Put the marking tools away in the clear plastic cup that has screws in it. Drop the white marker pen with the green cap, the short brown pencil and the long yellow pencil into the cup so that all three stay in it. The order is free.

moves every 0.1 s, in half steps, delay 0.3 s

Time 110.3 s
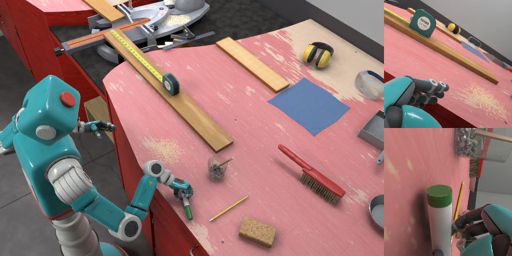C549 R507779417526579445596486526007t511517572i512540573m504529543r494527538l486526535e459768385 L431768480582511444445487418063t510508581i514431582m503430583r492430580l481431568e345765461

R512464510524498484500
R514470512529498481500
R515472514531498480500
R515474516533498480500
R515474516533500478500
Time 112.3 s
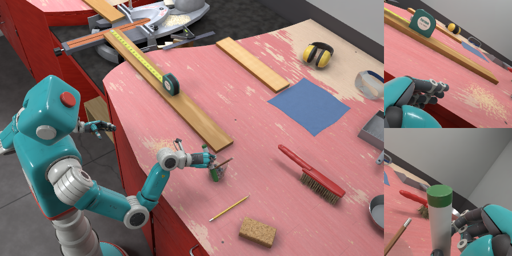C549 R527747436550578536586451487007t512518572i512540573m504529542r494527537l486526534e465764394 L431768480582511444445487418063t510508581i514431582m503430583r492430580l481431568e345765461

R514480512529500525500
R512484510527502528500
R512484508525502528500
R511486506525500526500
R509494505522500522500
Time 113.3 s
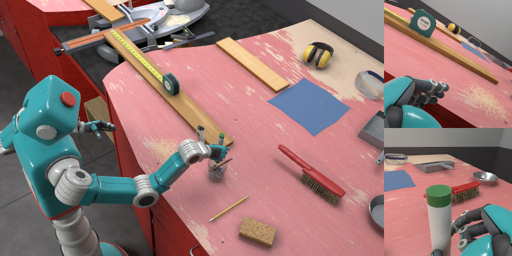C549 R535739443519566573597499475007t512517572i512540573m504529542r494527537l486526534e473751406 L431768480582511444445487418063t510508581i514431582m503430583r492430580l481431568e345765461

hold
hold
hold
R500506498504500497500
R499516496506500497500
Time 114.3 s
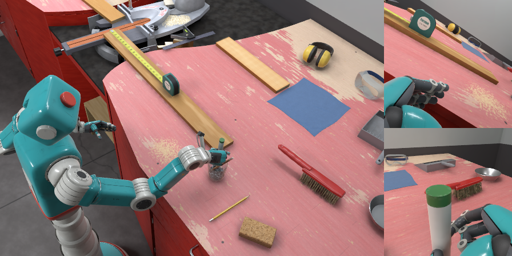C549 R535745443520563575597499476007t512517572i512540573m504529542r494527537l486526534e471755405 L431768480582511444445487418063t510508581i514431582m503430583r492430580l481431568e345765461

R497532496
R498522498
R498514498
hold
hold
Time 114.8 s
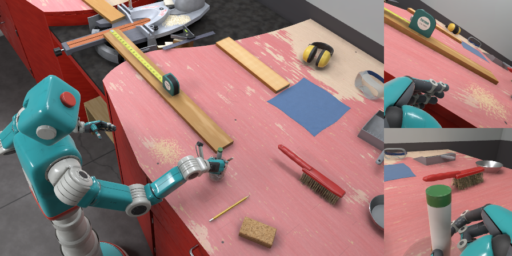C549 R535756443520563575597499476007t512517572i512540573m504529542r494527537l486526534e467761403 L431768480582511444445487418063t510508581i514431582m503430583r492430580l481431568e345765461

hold
R498500498t501505498i501495498m500501499r500501500l500501500
Rt500502500i500499500m500500499r500501500l500501500
Rt500499500i500501500m500499500r500499500l500499500
Rt499496500i499504500m500499501r500499500l500499500
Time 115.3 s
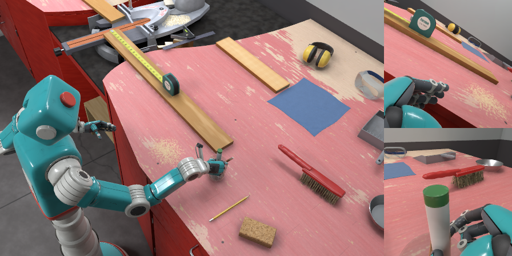C549 R535758443520563575597499476007t511517572i512540573m504529542r494527537l486526534e466761403 L431768480582511444445487418063t510508581i514431582m503430583r492430580l481431568e345765461

Rt499494500i499506500m500500501
Rt499493500i499509499m500500503r500500502l500500501
Rt499498500i499506499m500500504l500500503
Rm500500504r500500504
Rm500500504
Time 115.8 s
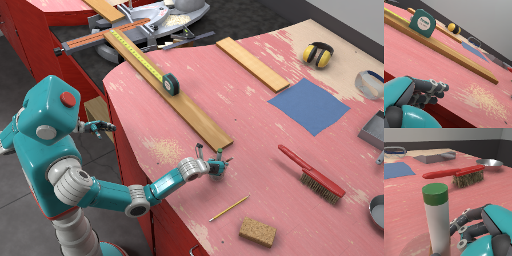C549 R535758443520563575597499476014t511513572i511545574m504528543r494526538l486525534e466762403 L431768480582511444445487418063t510508581i514431582m503430583r492430580l481431568e345765461

Rt500501500l500501502
Rr500500502l500500502
Rm500501501l500500502
hold
hold
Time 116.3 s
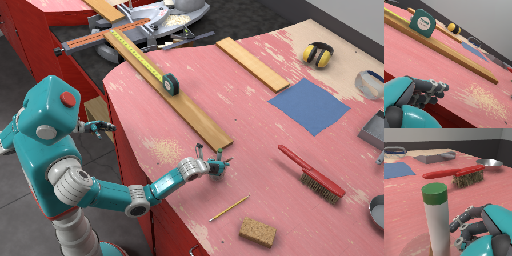C549 R535758443520563575597499476017t510512572i510550573m504528548r494526542l486526538e466762403 L431768480582511444445487418063t510508581i514431582m503430583r492430580l481431568e345765461

hold
hold
R497494496t500501500
R495490493i500499500
R493480485
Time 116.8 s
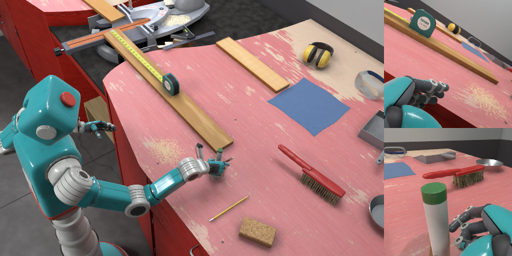C549 R535758443520563575597499476017t510512572i510550573m504529549r494526543l486526539e466762403 L431768480582511444445487418063t510508581i514431582m503430583r492430580l481431568e345765461

R492472477500502498500
R492470467496504499500
R495478460492508499500
R503496457484514499500
R506516454477520496500
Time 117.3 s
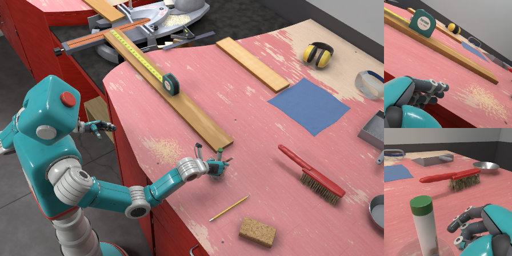C549 R534753439521563575597498475016t510513572i511549573m504529549r494526543l486526539e467761402 L431768480582511444445487418063t510508581i514431582m503430583r492430580l481431568e345765461

R508526454477524494500
R508530454476526490500
R508530456477526486500
R509528458479526483500
R508526464480524491500
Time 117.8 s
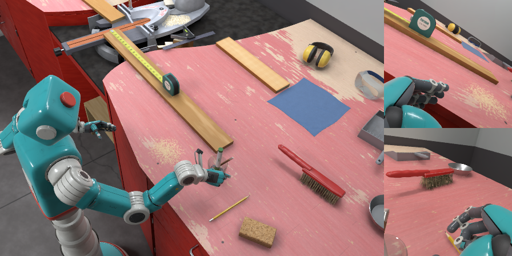C549 R536757426536574556590487458016t510513572i511549573m504529549r494526543l486526539e466763397 L431768480582511444445487418063t510508581i514431582m503430583r492430580l481431568e345765461

R507524468482520499500
R507518472482516513500
R506514477482514524500
R507512481481514530500
R505510481481512532500
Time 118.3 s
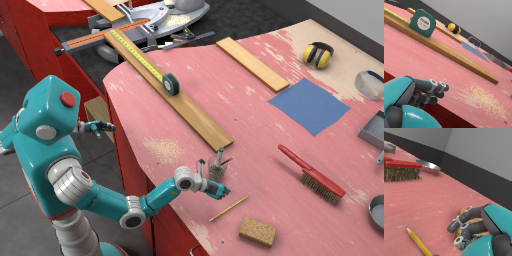C549 R539764417549580535580474446016t510513572i511549573m504529549r494526543l486526539e463766395 L431768480582511444445487418063t510508581i514431582m503430583r492430580l481431568e345765461

R505510481484512533500
R505512481483512531500
R507516483483510529500
R505522485484508527500
R502534489491506518500
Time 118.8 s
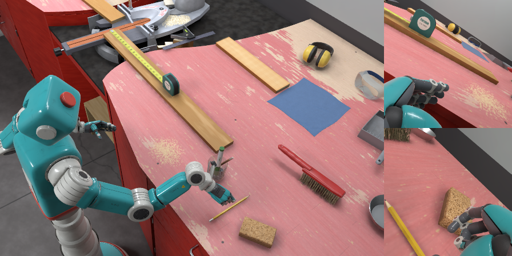C549 R541768411527595516579487440016t510513572i511549573m504529549r494526543l486526539e470758398 L432768480582511444445487418063t510508581i514431582m503430583r492430580l481431568e345765461

R499542494495504509500
R498538498
R498528498
R498514498500500500500
hold
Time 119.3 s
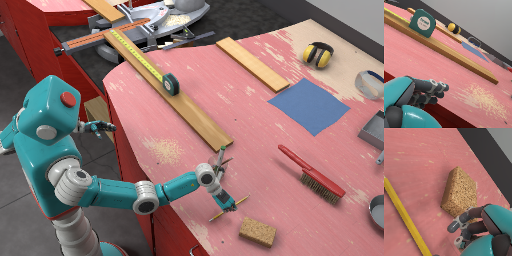C549 R542776408511599505577495436016t510513572i511549573m504529549r494526543l486526539e474752401 L432768480582511444445487418063t510508581i514431582m503430583r492430580l481431568e345765461

hold
hold
hold
hold
hold
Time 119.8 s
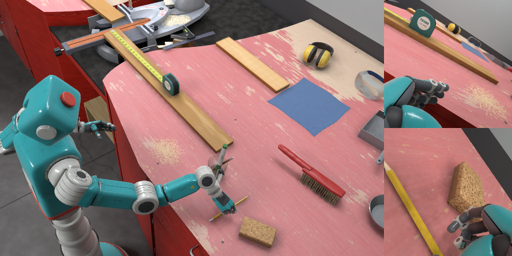C549 R542779408511599505577495436016t510513572i511549573m504529549r494526543l486526539e473752401 L432768480582511444445487418063t510508581i514431582m503430583r492430580l481431568e345765461

hold
hold
hold
hold
R498500498
